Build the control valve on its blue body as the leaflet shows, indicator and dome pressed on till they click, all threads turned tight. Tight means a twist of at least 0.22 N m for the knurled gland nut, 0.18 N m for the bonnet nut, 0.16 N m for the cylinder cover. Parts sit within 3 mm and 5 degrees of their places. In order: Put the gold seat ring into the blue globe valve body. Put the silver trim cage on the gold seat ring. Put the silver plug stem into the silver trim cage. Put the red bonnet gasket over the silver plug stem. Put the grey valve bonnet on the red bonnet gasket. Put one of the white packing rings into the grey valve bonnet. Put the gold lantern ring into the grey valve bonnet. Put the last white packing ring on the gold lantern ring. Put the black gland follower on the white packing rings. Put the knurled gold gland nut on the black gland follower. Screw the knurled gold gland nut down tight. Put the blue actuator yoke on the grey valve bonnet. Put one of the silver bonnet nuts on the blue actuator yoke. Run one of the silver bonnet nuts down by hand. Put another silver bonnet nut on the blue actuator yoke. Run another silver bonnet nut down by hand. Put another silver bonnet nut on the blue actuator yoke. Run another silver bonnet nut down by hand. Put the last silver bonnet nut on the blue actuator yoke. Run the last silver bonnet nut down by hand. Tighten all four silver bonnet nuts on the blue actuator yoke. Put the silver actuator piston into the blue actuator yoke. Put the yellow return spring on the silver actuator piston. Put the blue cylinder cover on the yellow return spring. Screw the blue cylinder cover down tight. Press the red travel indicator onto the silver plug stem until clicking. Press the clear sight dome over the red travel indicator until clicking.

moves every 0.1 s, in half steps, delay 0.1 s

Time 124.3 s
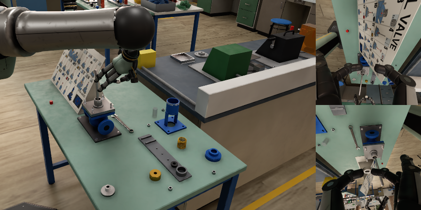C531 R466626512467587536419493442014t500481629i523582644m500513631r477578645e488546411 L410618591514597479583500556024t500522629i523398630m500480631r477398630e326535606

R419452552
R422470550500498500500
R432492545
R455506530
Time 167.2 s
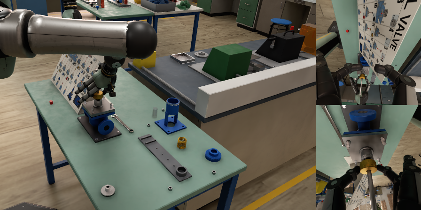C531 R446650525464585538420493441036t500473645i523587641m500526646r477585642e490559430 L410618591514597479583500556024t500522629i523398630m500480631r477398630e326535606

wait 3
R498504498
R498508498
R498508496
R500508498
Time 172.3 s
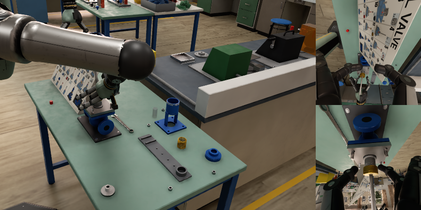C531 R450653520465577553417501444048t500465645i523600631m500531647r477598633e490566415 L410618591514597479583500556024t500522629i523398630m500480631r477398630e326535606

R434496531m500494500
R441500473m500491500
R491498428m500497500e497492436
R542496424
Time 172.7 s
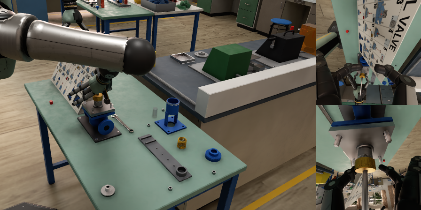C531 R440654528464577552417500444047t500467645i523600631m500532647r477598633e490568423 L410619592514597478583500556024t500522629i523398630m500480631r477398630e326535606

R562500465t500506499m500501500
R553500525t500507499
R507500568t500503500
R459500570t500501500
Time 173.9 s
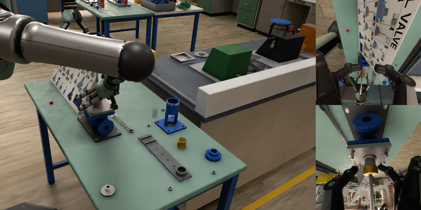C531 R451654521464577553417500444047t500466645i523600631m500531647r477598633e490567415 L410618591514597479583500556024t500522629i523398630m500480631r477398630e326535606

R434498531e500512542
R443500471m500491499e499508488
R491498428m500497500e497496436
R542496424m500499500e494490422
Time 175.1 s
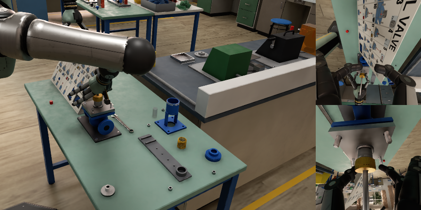C531 R441654529464577552417500444048t500467645i523600631m500533647r477598633e490568423 L410619592514597478583500556024t500522629i523398630m500480631r477398630e326535606

R562502463m500501500
R553500525t500507499
R507500568t500503499
R459500570
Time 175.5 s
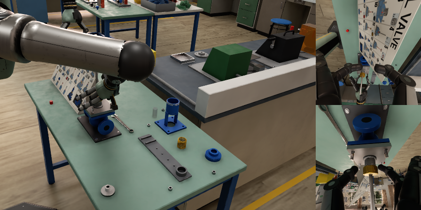C531 R451654522464577553417500444048t500466645i523600631m500531647r477598633e490567415 L410618591514597479583500556024t500522629i523398630m500480631r477398630e326535606

R437496529m500494500e502504538
R443498473m500491499
R491498428t500499500m500497499
R540498424m500499500
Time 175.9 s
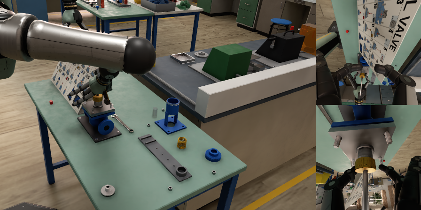C531 R440654528464577553417500444047t500467645i523600631m500532647r477598633e490568423 L410619592514597478583500556024t500522629i523398630m500480631r477398630e326535606

R562502463t500506499
R553498525t500507499
R507500568t500503500e507500568
R468500575e504506580
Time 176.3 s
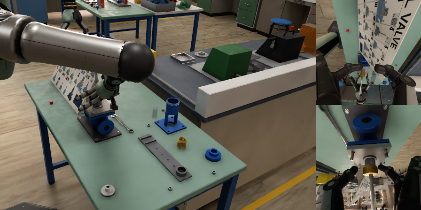C531 R451654522464577553417500444048t500466645i523600631m500531647r477598633e490567415 L410618591514597479583500556024t500522629i523398630m500480631r477398630e326535606

R473496553e502506552
Rm500490499e499506518
R500498496m500493499
hold
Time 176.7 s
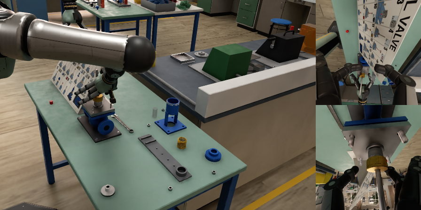C531 R446654532464577552417500444049t500467645i523600631m500534647r477598633e490568426 L410619592514597478583500556024t500522629i523398630m500480631r477398630e326535606

R490500490m500495499
R463500476m500495499
R452500454
R491498430m500501500e497494440
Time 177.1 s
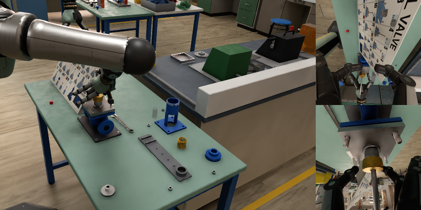C531 R443654530464577553417500444044t500467645i523600631m500529646r477598633e490569425 L410618592514597479583500556024t500522629i523398630m500480631r477398630e326534606

R539498428m500503500e496482426
R560500467e498486466
R553498523t500507499e503494520
R507500566t500503500e507504568
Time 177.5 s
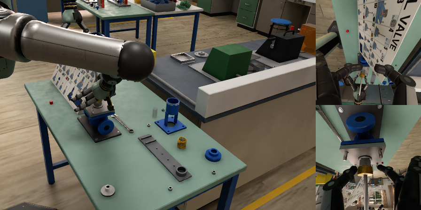C531 R448654519465577553417500444048t500465645i523600631m500530646r477598633e489567413 L410618591514597479583500556024t500522629i523398630m500480631r477398630e326535606

R459502570t500501500e504512576
R434496531e500514540
R443498473m500492500e499508488
R491498428m500497500e497494436
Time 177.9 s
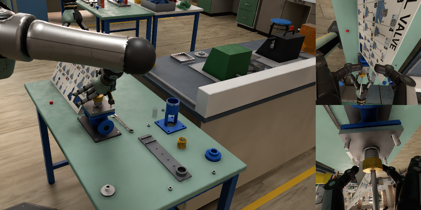C531 R443655530464577552417500444048t500467645i523600631m500534646r477598633e490568425 L410618592514597479583500556024t500522629i523398630m500480631r477398630e326535606

R540498424m500499500
R560500465
R553498525t500508499m500501500
R507500568t500503499
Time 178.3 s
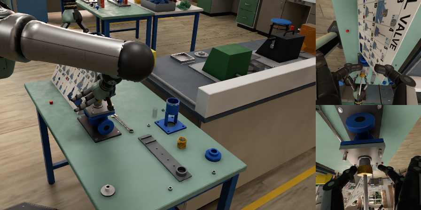C531 R448654519465577553417500444049t500464645i523600631m500531646r477598633e489567413 L410618591514597479583500556024t500522629i523398630m500480631r477398630e326535606

R459502570t500501500
R434496531m500495500e502506538
R443498473m500492500
R491498428m500497500
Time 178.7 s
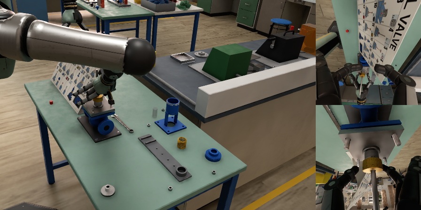C531 R443655530464577553417500444049t500467645i523600631m500534647r477598633e490568425 L410619592514597479583500556024t500522629i523398630m500480631r477398630e326535606

R542498424m500499500
R562502463t500506499
R553498525t500508499
R507498568t500503499e507502570
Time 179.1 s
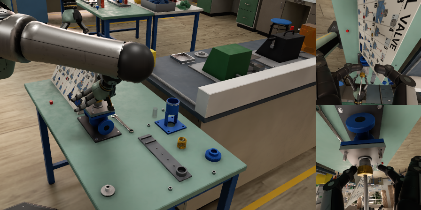C531 R448655519465577553417500444049t500464645i523600631m500531647r477598633e489567413 L410618591514597479583500556024t500522629i523398630m500480631r477398630e326535606

R459500570t500501500e504508576
R434498531m500494500e502506540
R443500473m500492499
R491498428m500497500
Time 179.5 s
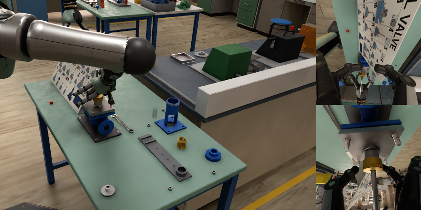C531 R443655530464577553417500444049t500467645i523600631m500534647r477598633e490568425 L410619592514597479583500556024t500522629i523398630m500480631r477398630e326535606

R538496420m500499500
R544500452
R528498501t500508499m500501500
R502500534t500503499
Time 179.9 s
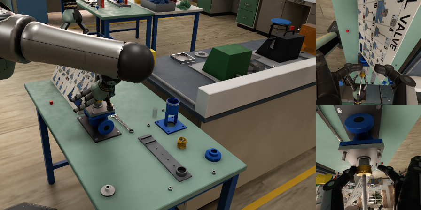C531 R447655518464577553417500444049t500464645i523600631m500531646r477598633e489567412 L410618591514597479583500556024t500522629i523398630m500480631r477398630e326535606

R482502539
R485500523
Rt500499500
hold
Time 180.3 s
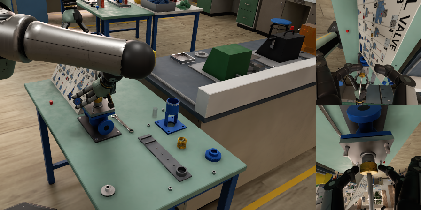C531 R446655525464577553417500444046t500468645i523600631m500532646r477598633e490568419 L410618592514597479583500556024t500522629i523398630m500480631r477398630e326535606

hold
hold
hold
hold
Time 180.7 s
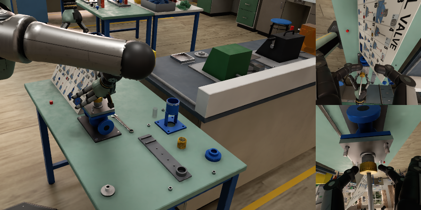C531 R446655524464577553417500444047t500467645i523600631m500532646r477598633e490568419 L410618591514597479583500556024t500522629i523398630m500480631r477398630e326535606

hold
R498496498
R500496500
R500496500
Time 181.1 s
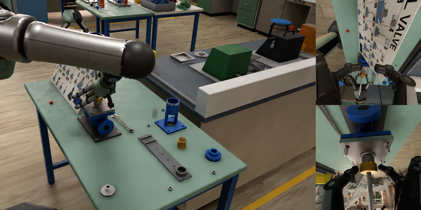C531 R446655525464577553417500444047t500467645i523600631m500532646r477598633e490568419 L410618592514597479583500556024t500522629i523398630m500480631r477398630e326535606

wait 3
Rt500503500i500502498m500497500
Rt500505500m500495500
hold
Rt500505500m500495500
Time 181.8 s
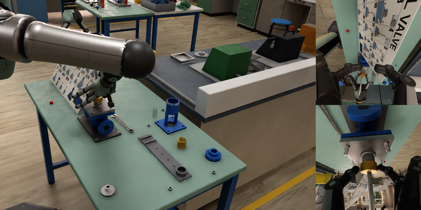C531 R446654525464577553417500444042t500469645i523600632m500529647r477598633e490568419 L410618591514597479583500556024t500522629i523398630m500480631r477398630e326535606

Rt500505500m500501500
Rt500500501m500499500
Rt500516495i500501499m500474491r500503498
Rt500531486i500499501m500452474r500499500
Rt500542476i500496504m500441457r500496503
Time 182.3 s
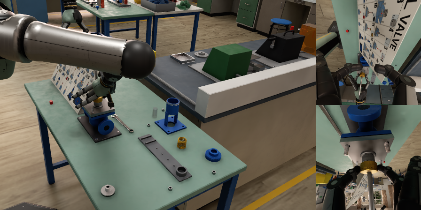C531 R446654525464577553417500444036t500473645i523599632m500527646r477599632e490568419 L410618592514597479583500556024t500522629i523398630m500480631r477398630e326535606

Ri500494505m500443459r500494505
Rt500541476i500493505m500442458r500494505
Rt500540477i500494505r500493505
Ri500495503
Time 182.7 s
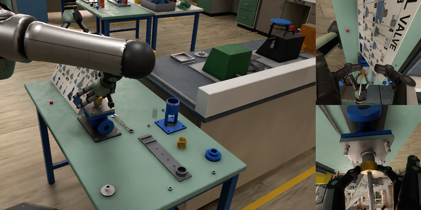C531 R446655525464577553417500444034t500475644i523592638m500526646r477594637e490568419 L410618592514597479583500556024t500522629i523398630m500480631r477398630e326535606

Ri500496503
Ri500498501r500496503
Rr500495503
hold
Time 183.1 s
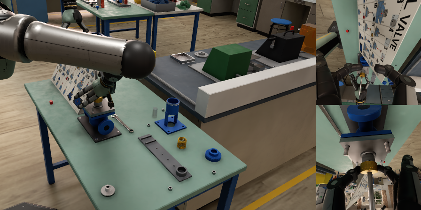C531 R446655525464577553417500444034t500475644i523586642m500526646r477589640e490568419 L410618592514597479583500556024t500522629i523398630m500480631r477398630e326535606

R500496496r500499500
Rr500499500
Rr500498501
Rr500496502
hold
R500496496502502500500
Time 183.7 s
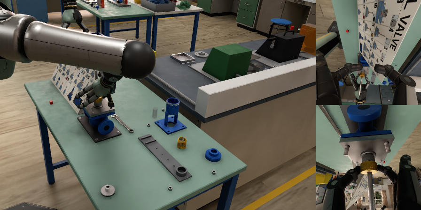C531 R446655525464577553417500444034t500475644i523584643m500526646r477582643e490568419 L410618592514597479583500556024t500522629i523398630m500480631r477398630e326535606

R498496496502514500500r500498501e498500494
R496496494500526500500
R496496494500534498500
R496496494500536498500
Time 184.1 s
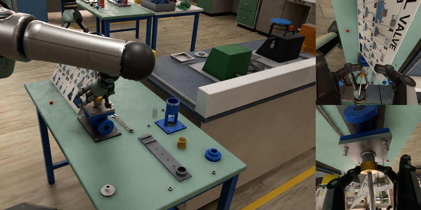C531 R446655525471577557410499455034t500475644i523584643m500526646r477580644e490568417 L410618592514597479583500556024t500522629i523398630m500480631r477398630e326535606

R496496496502536500500
R496496496502538500500
R496496496500536498500
R494496496500536498500e501508518
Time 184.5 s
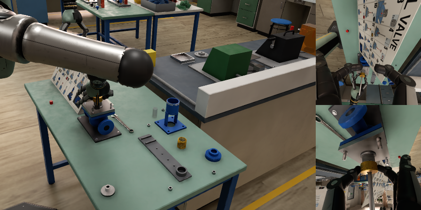C531 R446655525488577563402499482034t500475644i523584643m500526646r477580644e489572415 L410618591514597479583500556024t500522629i523398630m500480631r477398630e326535606

R494496496500538498500
R496496498500538500500
R496496498500536500500
R496496498500536498500
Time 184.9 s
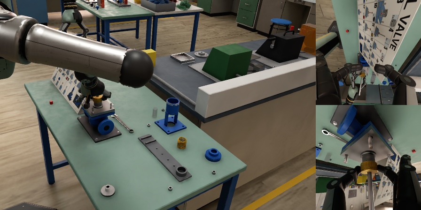C531 R445655525505577563400499510034t500475644i523584643m500526646r477580644e489574420 L410618592514597479583500556024t500522629i523398630m500480631r477398630e326535606

R494496498500536498500
R494496498500536498500
R496496498500538498500
R496496498500536498500
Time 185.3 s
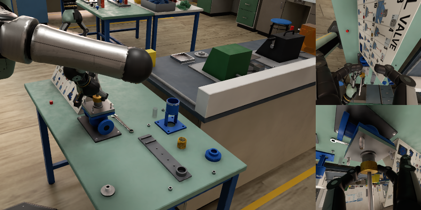C531 R445655524523577559407499536034t500475644i523584643m500526646r477580644e489577432 L410618592514597479583500556024t500522629i523398630m500480631r477398630e326535606

R496496500500526498500
R498498496500490500500
hold
hold
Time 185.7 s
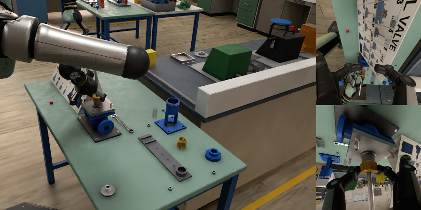C531 R445655525527578557410499543033t500475644i523584643m500526646r477580644e487579441 L410618592514597478583500556024t500522629i523398630m500480631r477398630e326535606

hold
hold
R496498498498512498500e492498550
R496496498498524496500
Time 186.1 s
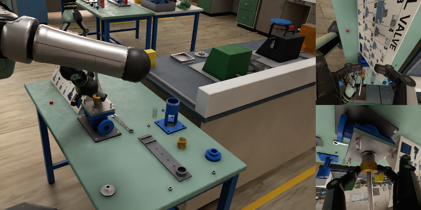C531 R445655525526577558409499542033t500475644i523584643m500526646r477580644e487579438 L410618592514597479583500556024t500522629i523398630m500480631r477398630e326535606

R498494500500518496500
hold
hold
hold
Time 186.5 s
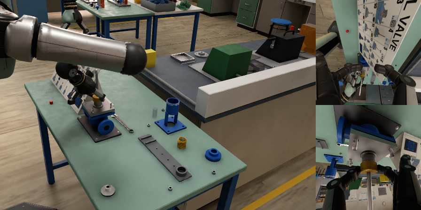C531 R444655525533577554414500551034t500475644i523584643m500526646r477580644e484580450 L410618592514597479583500556024t500522629i523398630m500480631r477398630e326535606

R496496498500514500500e485474563
R496494500500524500500e466422621
R498494500500520498500e469426601
R500494500
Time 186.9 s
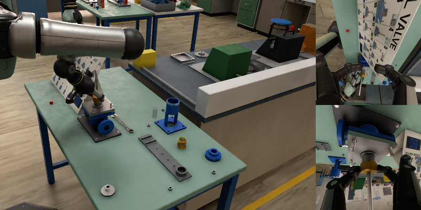C531 R444655525538577551419500559034t500475644i523584643m500526646r477580644e481573462 L410618591514597479583500556024t500522629i523398630m500480631r477398630e326535606

hold
hold
R498498496500500500500
hold
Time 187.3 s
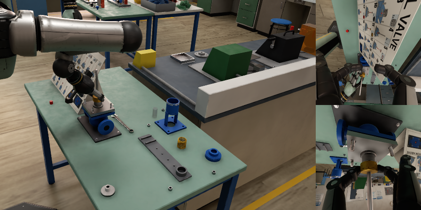C531 R444655525539577551420501560034t500475644i523584643m500526646r477580644e480569467 L410618591514597479583500556024t500522629i523398630m500480631r477398630e326535606

hold
hold
R498498498500500500500
hold
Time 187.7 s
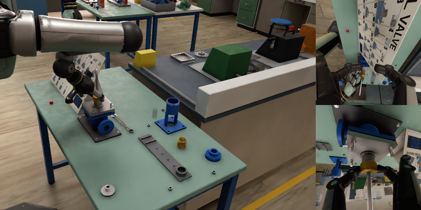C531 R444655525538577551420501559034t500475644i523584643m500526646r477580644e480569466 L410618592514597479583500556024t500522629i523398630m500480631r477398630e326535606

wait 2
Rt500539479m500444461r500499500
Rt500520493i500502499m500468487
Rt500499500i500501500m500499500r500501500
Rm500500501r500501500
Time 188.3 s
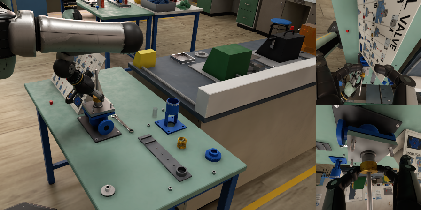C531 R444655525538577551419500559034t500475644i523584643m500526646r477579645e480569465 L410618592514597479583500556024t500522629i523398630m500480631r477398630e326535606

Rm500501500
Rt500501500
Rt500500499i500502499m500501500r500502499
R498498496t500496500i500505497m500505500r500506497
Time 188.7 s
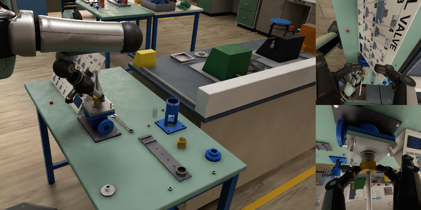C531 R444655525538577551419500559039t500471644i523585643m500528646r477580644e480569465 L410618592514597479583500556024t500522629i523398630m500480631r477398630e326535606

Rt500494500i500510493m500506500r500512493
Rt500494501i500511492r500512492
Rt500496501i500507495m500502500r500510493
Ri500510492r500509493
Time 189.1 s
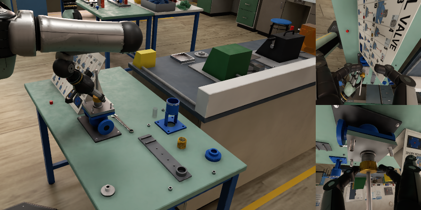C531 R444655525538577551420501559049t500466645i523593637m500533646r477591638e480569466 L410618592514597479583500556024t500522629i523398630m500480631r477398630e326535606

Rr500509492
Ri500506494r500507494
Rr500505496
Ri500503498
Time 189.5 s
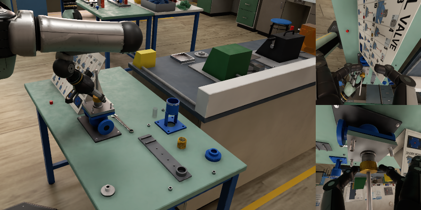C531 R444655525538577551420501559051t500465645i523600631m500533646r477600631e480569466 L410618592514597479583500556024t500522629i523398630m500480631r477398630e326535606

R489488487500504500500i500504496e484464537
R475472473i500504496e460414576
R470466465502502500500t500501500i500502498e446400584
R470472463e436416575
